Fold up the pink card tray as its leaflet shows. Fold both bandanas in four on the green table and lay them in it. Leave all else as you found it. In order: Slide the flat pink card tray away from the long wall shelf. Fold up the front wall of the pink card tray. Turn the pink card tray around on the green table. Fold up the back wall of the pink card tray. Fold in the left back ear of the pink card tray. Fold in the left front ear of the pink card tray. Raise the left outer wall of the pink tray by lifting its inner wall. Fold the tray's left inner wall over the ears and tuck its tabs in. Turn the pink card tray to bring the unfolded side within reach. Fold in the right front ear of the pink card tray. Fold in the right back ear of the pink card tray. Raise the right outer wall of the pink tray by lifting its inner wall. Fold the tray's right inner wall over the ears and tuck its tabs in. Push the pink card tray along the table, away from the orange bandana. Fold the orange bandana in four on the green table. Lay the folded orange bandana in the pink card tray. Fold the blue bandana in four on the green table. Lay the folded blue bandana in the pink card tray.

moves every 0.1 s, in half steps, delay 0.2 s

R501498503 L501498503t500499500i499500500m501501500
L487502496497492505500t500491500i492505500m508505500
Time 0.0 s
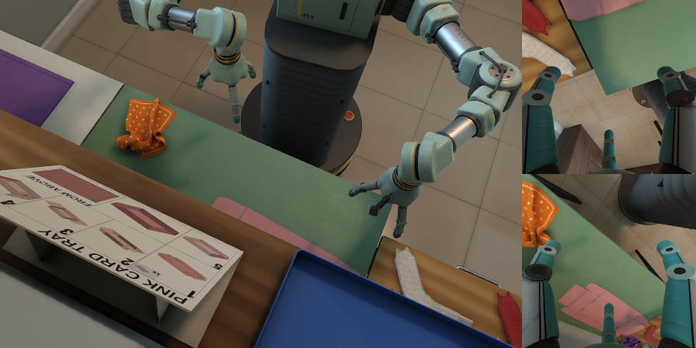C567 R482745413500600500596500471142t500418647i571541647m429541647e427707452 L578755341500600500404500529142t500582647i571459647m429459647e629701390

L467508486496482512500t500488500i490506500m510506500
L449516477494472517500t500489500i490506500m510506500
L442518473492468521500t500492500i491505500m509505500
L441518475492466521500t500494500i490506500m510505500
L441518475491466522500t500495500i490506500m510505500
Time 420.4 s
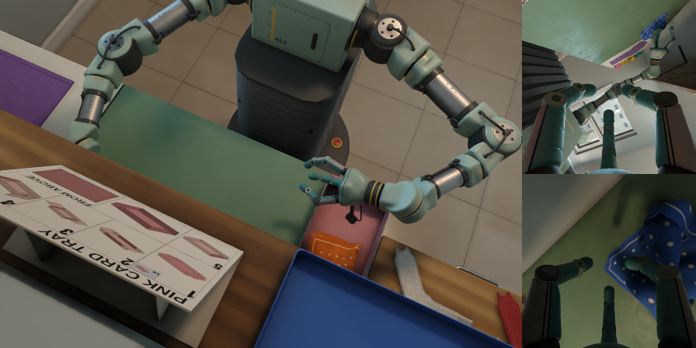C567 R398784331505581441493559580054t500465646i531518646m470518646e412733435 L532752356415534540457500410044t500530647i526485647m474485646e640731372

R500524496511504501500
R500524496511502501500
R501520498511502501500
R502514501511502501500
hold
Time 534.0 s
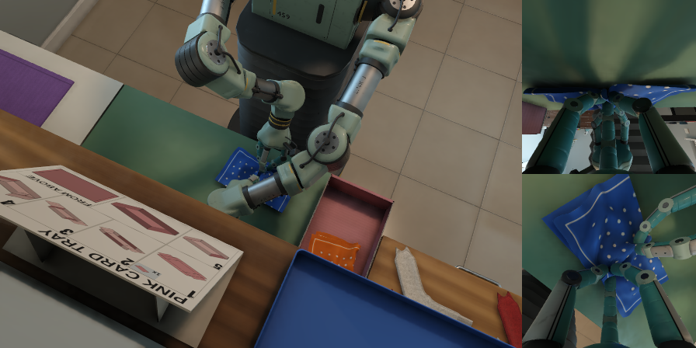C567 R506794382480587455402479503006t500490647i510505648m491508647e470694400 L497794365529580553405530509002t500506647i507492648m492494648e540725364

R501506507t500511494i483491490m513489492
Rt500521487i472484479m524482481
Rt500527482i465480470m531479473
hold
Rt500525483 Lt500483490i482514486m520514485
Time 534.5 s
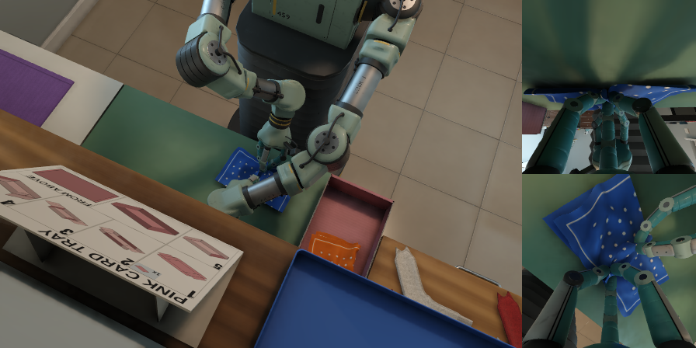C567 R507794382480587455402479503003t500493646i509505648m493508647e470694400 L497794365529579553405530509002t500506647i507492648m492494648e540725364

Lt500481488i479516483m523516482
Lt500478486i476518480m526517479
Lt500476484i474519477m529519476
Lt500474482i471521474m531520472
Lt500473482i470521473m532521471
hold
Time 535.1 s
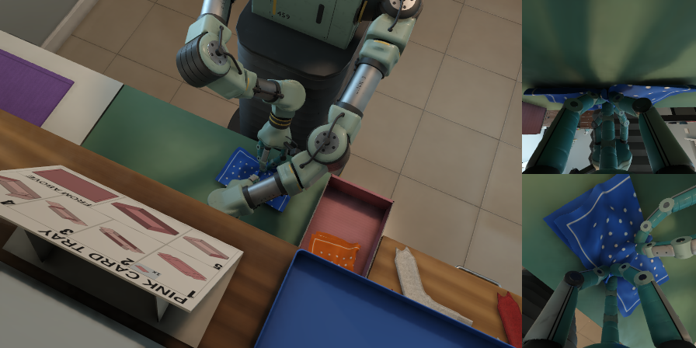C567 R507794382479587455402479503003t500493646i509505648m493509647e470694400 L497794365529579553405530509002t500506647i507492647m493493648e540725364

hold
R500496504503500499500 L501490503e503508504
R498488504504500497500 L501484503496500503500e511506496
R499482502505500498500 L503480504495500502500e519502494
R501476503505500498500 L503474504494500504500e517494488
R501472503505500498500 L503472504494500504500
R501468503504500496500 L500468504493500505500
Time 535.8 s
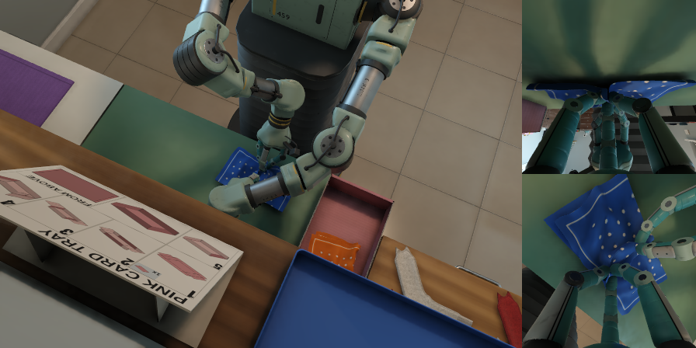C567 R507793382480588457402479503002t500493646i509505648m493508647e469693400 L497792365529581552405529508001t500506647i507492647m493493648e542725363

R501466503504500496500 L501464503491500504500
R499466502506500496500 L501464503491500504500
R499466502506500496500 L501464503491500504500
R499466502506500496500 L501464503491500504500
R499466502506500496500 L501464503491500504500
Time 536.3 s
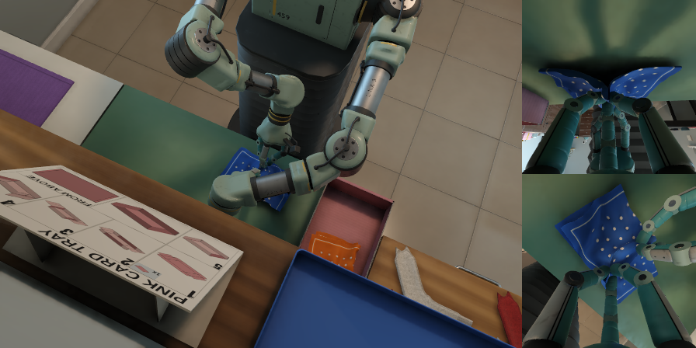C567 R507786382482590461402482502002t500493646i509505648m493508647e465687402 L497785365526585546404526506001t500506647i507492647m493493648e548721359

R501468503506500496500 L501466503493500505500
R501474503 L501472503494500504500
R498480504504500497500 L501478503494500504500
R498488504
L499492502
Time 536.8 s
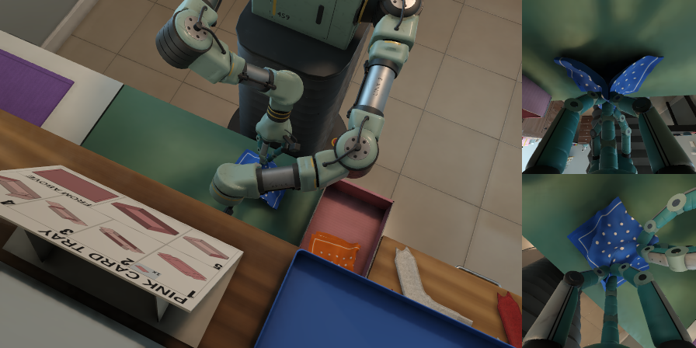C567 R507780382485592464401484501002t500493646i509505648m493508647e461682403 L497779366523588541403523505001t500506647i507492647m493493648e552716356

R501496503
L499496502500500500500
hold
R501496503
R501490503 L501488503
R500482504 L501480503
R498472504 L502472501
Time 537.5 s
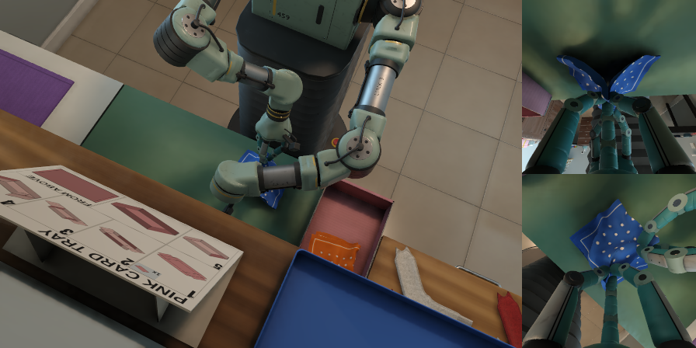C567 R507778382485593465401485501002t500493646i509505648m493508647e460681404 L497778366522589541403522504001t500506647i507492647m493493648e553715356

R498466504 L501468503
R501464503 L499464502497500501500
R501462503 L499462502
R501462503 L501462503
R501464503 L502464501
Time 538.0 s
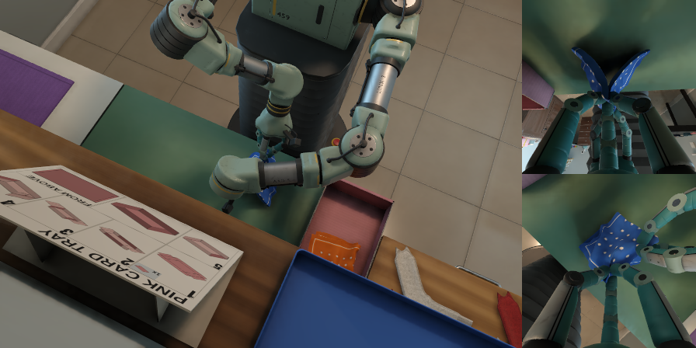C567 R506772382485593465401485501002t500493646i509505648m493508647e459676405 L497772366522589540402522504001t500506647i507492647m493493648e553712355

R501466503 L501468503
R500472504 L501472503
R498476504 L499476502
R498484504 L499482502
R499490502
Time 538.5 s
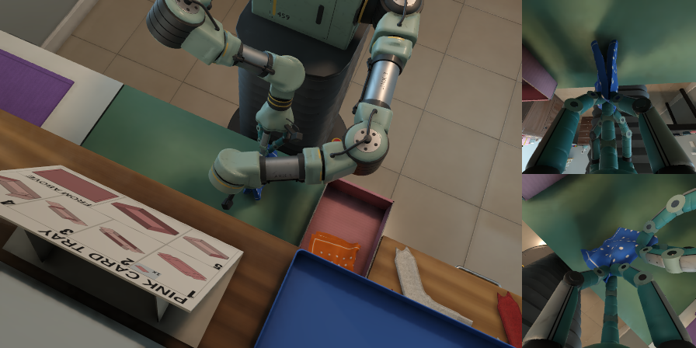C567 R507765382485593465401485501002t500493646i509505648m493508647e459670408 L497765366521589539402522504001t500506647i507492647m493493648e554706354

R501494503
hold
Lt500476484i473520476m530520475
Lt500481489i480516484m523516483
Lt500485492i484514488m519513487
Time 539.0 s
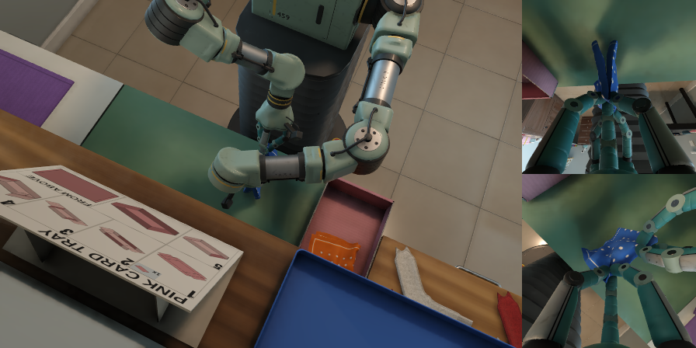C567 R506764382485593465401485501002t500493646i509505648m493508647e458669408 L497763366522589540402522504001t500506647i507492647m493493648e554705354

Lt500482490i481515485m522515484
Lt500485492i484513489m518513488
Lt500486492i485513489m517512488
hold
hold
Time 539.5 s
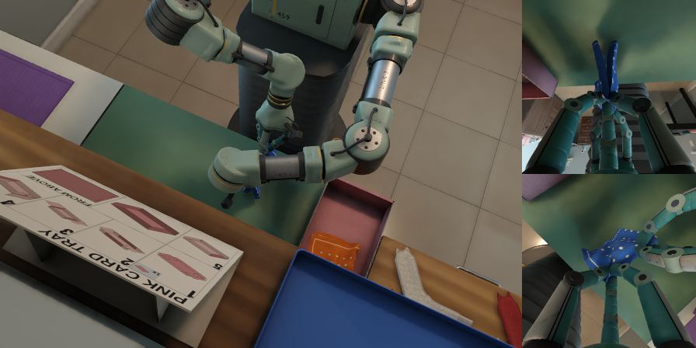C567 R506764382485593465401485501002t500493646i509505648m493508647e458669408 L497763366522589540402522504002t500506647i507492647m492493648e554705354

hold
hold
hold
hold
hold
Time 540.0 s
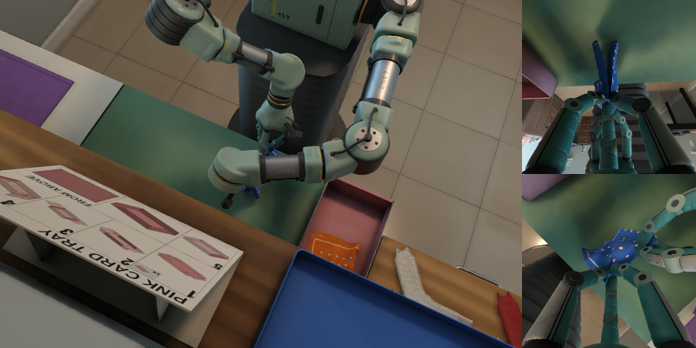C567 R506764382485593465401485501002t500493646i509505648m493508647e458669408 L497763366522589540402522504002t500506647i507492647m492493648e554705354

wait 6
R507504499 L508502497
R516512495 L517510493499498502500
R524518492 L525516490
R527520491500498500500 L528520489
R530520490 L530520488
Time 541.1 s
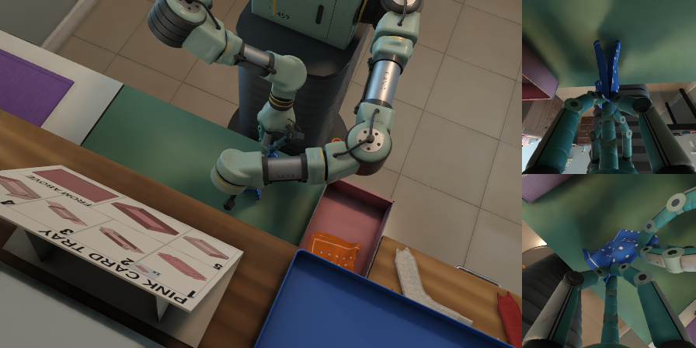C567 R508765381485593465401485501002t500493646i509505648m493508647e459670408 L499765365521589539402521503002t500506647i507492647m492493648e555706354

R530520488500498500500 L531522487498498499500
R530522488500498500500 L532522485
R531524487 L534524486
R533526488500498500500 L534524486500498500500
R533528488 L534526486t500485492i484513488m519513487
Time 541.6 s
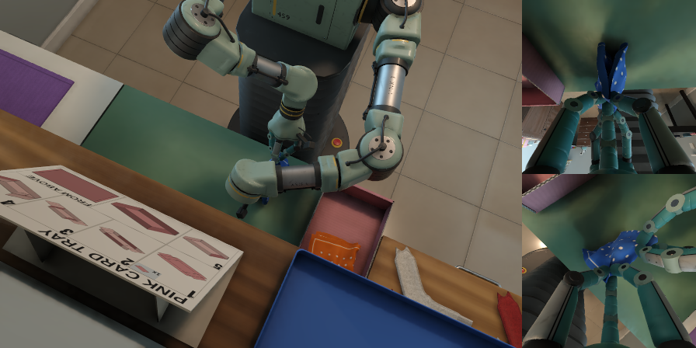C567 R515770378485593465401484499002t500493646i509505648m493508647e466675404 L506770361520590539402521502002t500506647i507492647m492493648e562710352

R533530488498498499500 L534528486500498500500t500486492i485513489m517512488
R530530488498496499500 L531530487
R530532488 L531532487500498500500
R528532489e523542489 L529532488
R528532489500498500500e512552490 L529532488498496499500
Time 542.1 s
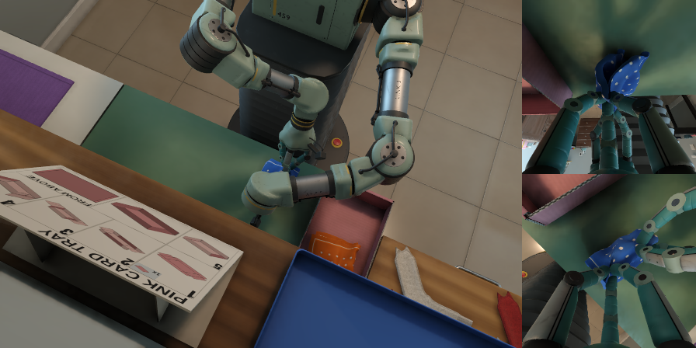C567 R522778375486592465401484498002t500493646i509505648m493508647e473682401 L514777358520590540402521501002t500506647i507492647m492493648e569715352

R527530491 L529532488
R527530491 L526532488
R524530492500498500500 L525530490500498500500
R521530493e513546496 L522528491
R520528492e502554496 L521528493
